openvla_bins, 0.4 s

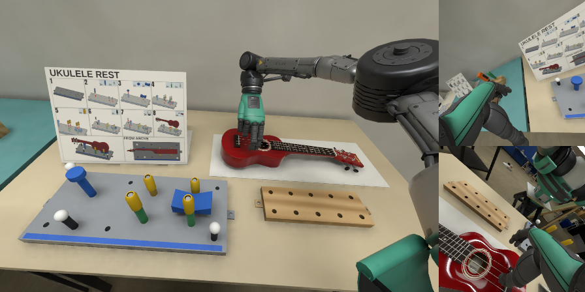R 105 -26 570, -4 74 67, 0 67 -74, 68, tips 15 5 125, 24 88 126, 6 88 126, -10 41 66, -22 39 60. L -533 -4 187, -4 73 68, 34 65 -68, 96, tips 15 12 123, 21 -106 124, 4 -106 125, -13 -107 122, -28 -104 102. Base. Head -20 36. Camera 473, 4 -73 -68

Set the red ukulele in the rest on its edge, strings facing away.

133 127 131 128 133 134 183 128 128 128 128 128 128 128 128 128 128 128 128 128 128 128 128 128 128 128 128 128 255 128 128 128 128 128 128 128 128 128 128 128 128 128 128 128 128 128 128 128 128
